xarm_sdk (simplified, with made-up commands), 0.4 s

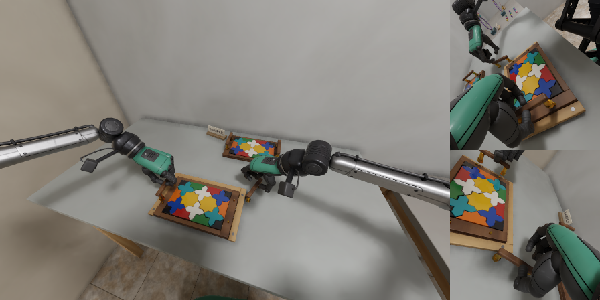R 461 -54 50, 5 7 -100, 55 83 8, 14, tips 17 26 106, 17 67 107, 6 44 74, -10 40 66, -22 39 60. L 427 237 58, 1 -7 -100, 13 99 -7, 2, tips 18 -34 106, 19 -57 108, 7 -44 63, -10 -42 57, -22 -41 52. Base. Head 6 33. Camera 151 9 466, 75 9 -66, 10 -99 -2
right.set_servo_cartesian([461.0, -53.8, 50.3, 175.2, 0.2, 146.5])
right.set_gripper_position(125)
right.move_thumb(16.9, 26.3, 106.0)
right.move_index(17.4, 67.1, 107.2)
right.move_middle(6.4, 43.7, 74.5)
right.move_ring(-10.0, 40.1, 66.4)
right.move_little(-21.6, 38.9, 59.6)
left.set_servo_cartesian([426.9, 237.5, 58.3, -175.9, 1.0, 172.4])
left.set_gripper_position(20)
left.move_thumb(17.8, -33.6, 106.4)
left.move_index(18.7, -57.3, 107.9)
left.move_middle(6.6, -44.4, 63.0)
left.move_ring(-9.8, -41.7, 56.8)
left.move_little(-21.7, -41.2, 51.6)
base.move(0.0, 0.0, 0.0)
head.move(6.0, 32.9)

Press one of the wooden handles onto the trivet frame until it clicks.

right.set_servo_cartesian([461.1, -53.8, 49.9, 175.3, 0.2, 146.6])
right.move_thumb(16.9, 26.2, 106.0)
right.move_middle(6.4, 43.7, 74.8)
right.move_ring(-10.1, 40.2, 66.7)
right.move_little(-21.5, 38.9, 59.2)
left.set_servo_cartesian([420.0, 235.4, 57.8, -175.7, 0.3, 169.5])
left.set_gripper_position(3)
left.move_thumb(18.4, -42.6, 101.9)
left.move_index(20.3, -48.5, 102.6)
left.move_middle(6.6, -44.3, 63.0)
left.move_ring(-10.7, -42.4, 56.1)
left.move_little(-21.5, -41.9, 50.9)
base.move(0.0, 0.2, 0.0)
head.move(5.9, 32.9)
